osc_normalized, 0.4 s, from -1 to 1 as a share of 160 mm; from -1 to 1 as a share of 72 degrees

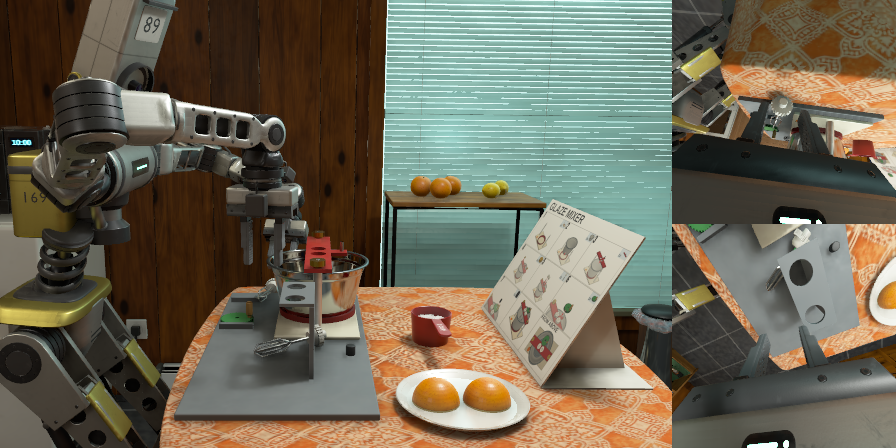R 383 -261 973, 0 0 -100, 98 -21 0, 42. L 379 280 823, -13 -64 -76, 98 -20 0, 42. Base. Camera 473 -1291 1227, 3 98 -19, 100 -3 1

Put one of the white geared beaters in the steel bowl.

[0.000, 0.000, 0.000, 0.000, 0.000, 0.000, 0.24, -0.009, -0.033, -0.026, 0.006, -0.004, 0.000, 0.24, 0.000, 0.000, 0.000]
